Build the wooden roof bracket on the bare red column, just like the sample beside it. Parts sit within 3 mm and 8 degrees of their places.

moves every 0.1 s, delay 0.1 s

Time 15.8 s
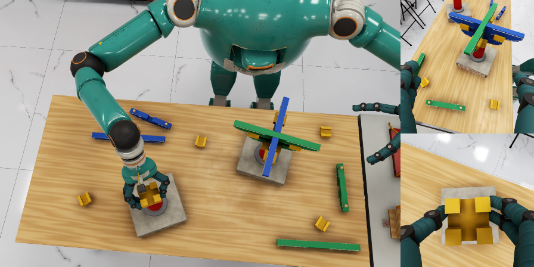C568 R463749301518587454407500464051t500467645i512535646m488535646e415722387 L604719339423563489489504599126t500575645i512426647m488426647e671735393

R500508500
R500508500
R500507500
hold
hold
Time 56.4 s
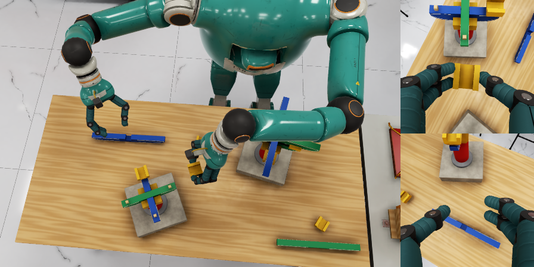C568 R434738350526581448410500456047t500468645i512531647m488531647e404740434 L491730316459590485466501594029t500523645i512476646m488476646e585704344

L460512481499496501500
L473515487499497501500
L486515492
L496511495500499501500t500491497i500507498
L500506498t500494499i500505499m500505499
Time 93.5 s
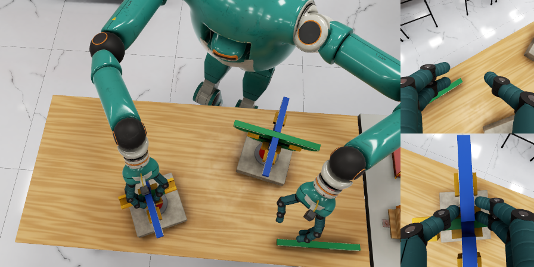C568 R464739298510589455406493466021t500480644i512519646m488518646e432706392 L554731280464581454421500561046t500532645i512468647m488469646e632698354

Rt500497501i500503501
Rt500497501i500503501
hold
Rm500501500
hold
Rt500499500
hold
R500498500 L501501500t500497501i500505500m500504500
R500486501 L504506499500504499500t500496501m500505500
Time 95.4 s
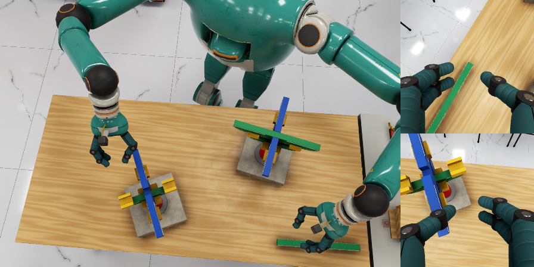C568 R439727324499585448400496496030t500475645i512523647m488523646e405704415 L567751277455587479461502592036t500527645i512474647m488474647e632705353

R464504539497513499500 L514523496500518496500
R465505539498512499500 L514523496500518496500
R466505538498512499500 L513523496500517495500
R471504532498511499500 L511524497499514496500
R478502524498508499500 L508524498499511497500
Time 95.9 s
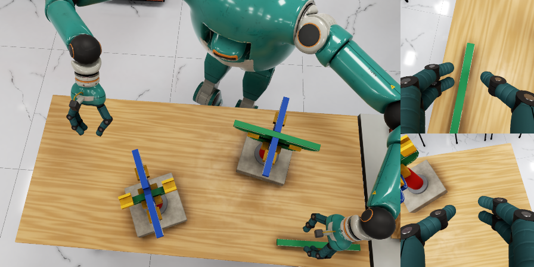C568 R419730346487582445402499521030t500475645i512523647m488523646e393705440 L574764276458591494494504600036t500527645i512474647m488474647e627713348

R488501513499504500500 L506520498500507498500
L503514499500503499500
L501507499
hold
hold
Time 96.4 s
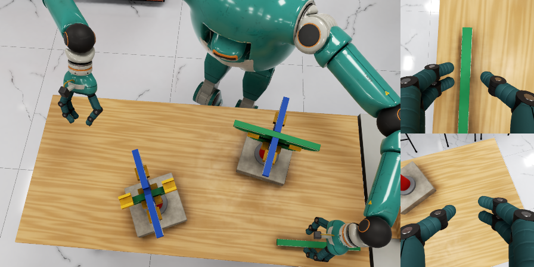C568 R413731352483581444404500528030t500475645i512523647m488523646e391704449 L577773275460592498505504600036t500527645i512474647m488474647e625718347

L500500500
L500502500
L499510499
L498519497499499500500t500497500i500503500m500503500
L499523498t500495499i500505499m500505499
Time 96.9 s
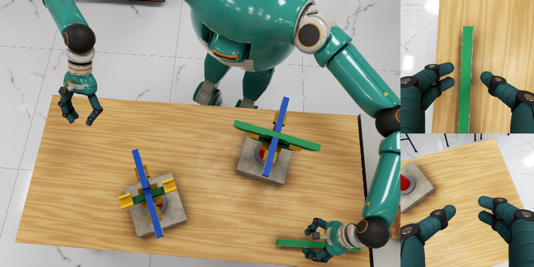C568 R413731352483582445404500528030t500475645i512523647m488523646e391704449 L577776274460592498505504600036t500527645i512474647m488474647e624718346

L500521500t500497500i500503500m500504500
L500517500t500497499i500503499m500503499
L500512500t500490497i500508498m500508498
L500506500t500498500i500502500m500502500
L501502500t500492498i500507498m500507498
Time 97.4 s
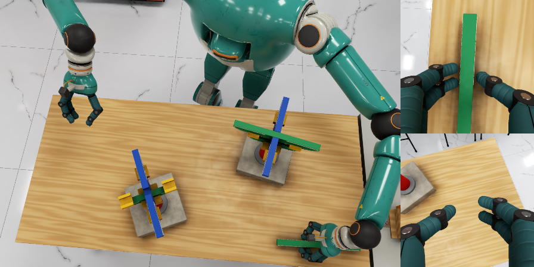C568 R413731352483582445404500528030t500475645i512523647m488523646e391704449 L576785274460592497504505600020t500518643i512481645m488482645e623723346

Lt500504502i500498501m500497501
L500500500t500500502i500501501m500502501
Lt500504502i500502502m500497502
Li500503501m500498501
Li500505500m500498500
Lt500496499i500503499m500504499
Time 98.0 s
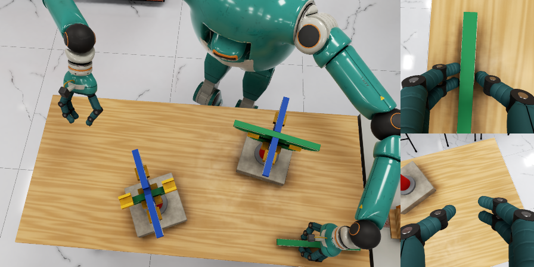C568 R413731352483582445404500528030t500475645i512523647m488523646e391704449 L577785274460592497504505600021t500520646i512484647m488481647e623723346

Lt500487496i500508497m500511497
Lt500480492i500513494m500516494
Lt500481491i500515493m500515494
Lt500481491i500516493m500515494
hold
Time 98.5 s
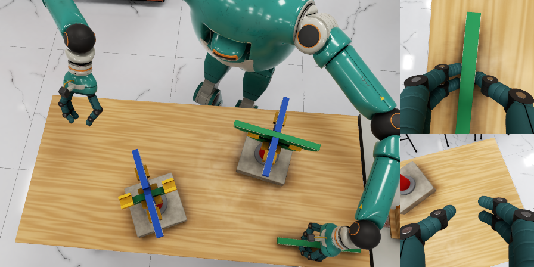C568 R413731352483582445404500528030t500475645i512523647m488523646e391704449 L577785274460592497504505600012t500516644i512487646m488486646e623723346

hold
L499492500
L497482500
L489472502500499500500
L480467504500498500500
L468466506500497500500
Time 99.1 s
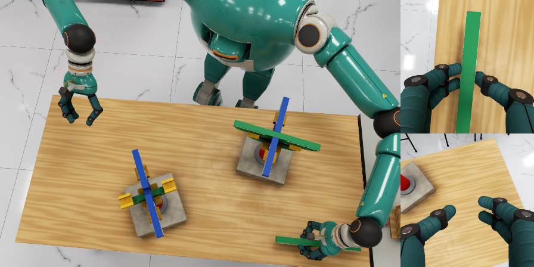C568 R413731352483582445404500528030t500475645i512523647m488523646e391704449 L573776275460592496503505600012t500516644i512487646m488486646e624720346

L458469509500496500500
L454471510500495500500
L454472509500495500500
L454472509500495501500
L454472509500495501500
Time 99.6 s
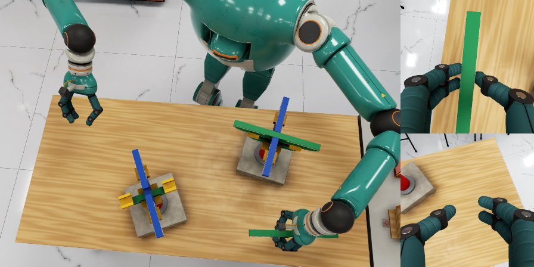C568 R413731352483582445404500528030t500475645i512523647m488523646e391704449 L550760279461592493495505600012t500516644i512487646m488486646e619715342

L454472510500495500500
L453472510500495500500
L453472509500495501500
L454472509500495501500
L454472509500495500500
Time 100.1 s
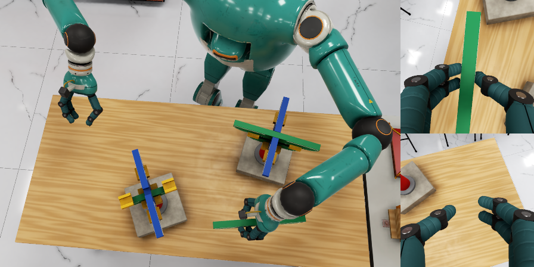C568 R413731352483582445404499528030t500475645i512523647m488523646e391704449 L524744284461591489485505599012t500516644i512487646m488486646e605713335

L454471510500495500500
L454472510500495501500
L453473509500495501500
L452476510500495500500
L451479511499495500500
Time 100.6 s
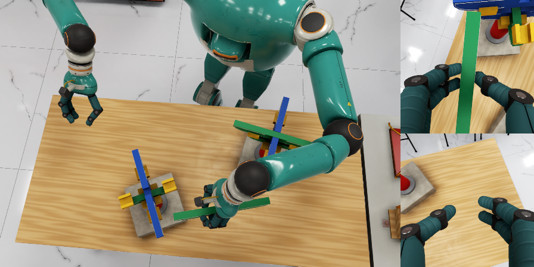C568 R413731352483582445404499528030t500475645i512523647m488523646e391704449 L498729289462591486476504597012t500516644i512487646m488486646e584707330

L449486511499495500500
L447492510500495501500
L446496511500494501500
L447498511499494500500
L449500511499495500500
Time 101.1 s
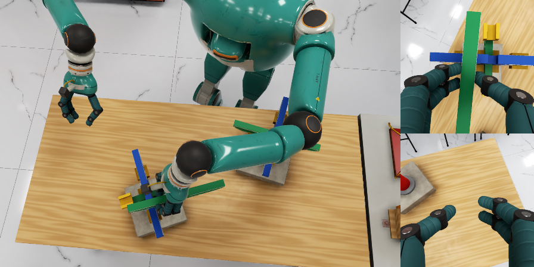C568 R413731352483582445404499528030t500475645i512523647m488523646e391704449 L470723295463591482466505594012t500516644i512487646m488486646e557700332

L454504510499495501500
L468510507
L482513503500498500500
L493511501
L498506500
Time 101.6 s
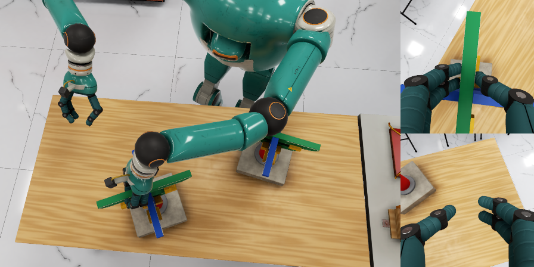C568 R413731352483582445404500528030t500475645i512523647m488523646e391704449 L452728298465591480460505591012t500516644i512487646m488486646e537698340

L500503500
hold
hold
L501503501501500498500
L501506503502500496500
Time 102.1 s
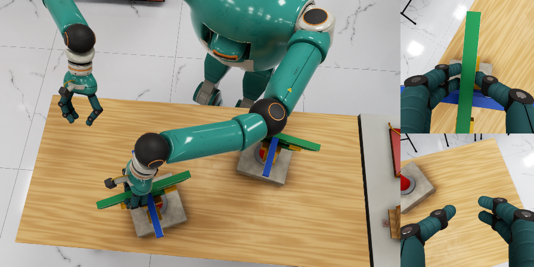C568 R413731352483582444404500528030t500475645i512523647m488523646e391704449 L451729298465591480460505591012t500516644i512487646m488486646e537699340

L500506503
L500505501
L500505499
L500504500
hold
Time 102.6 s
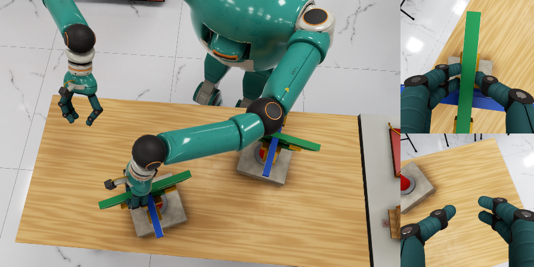C568 R413731352483582445404500528030t500475645i512523647m488523646e391704449 L452732299468593481460505591012t500516644i512487646m488486646e535699341

hold
hold
L500502499
L500505499
L500506500
L500505500
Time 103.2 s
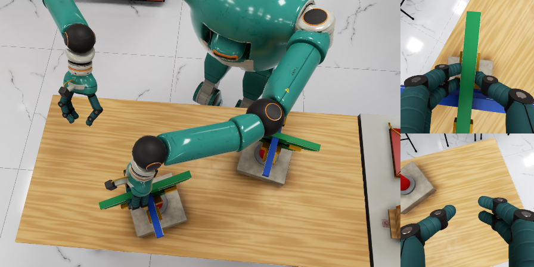C568 R413731352483582445404500528030t500475645i512523647m488523646e391704449 L452734299468593481460505591012t500516644i512487646m488486646e536700340

L500504500
L501504500
hold
L500501500
hold
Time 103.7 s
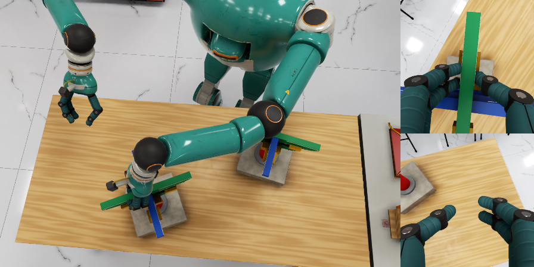C568 R413731352483582445404500528030t500475645i512523647m488523646e391704449 L452736299468593481460505591012t500516644i512487646m488486646e536702340

hold
L500502500t500482492m500516493
L500504500
L500505500
L500504500
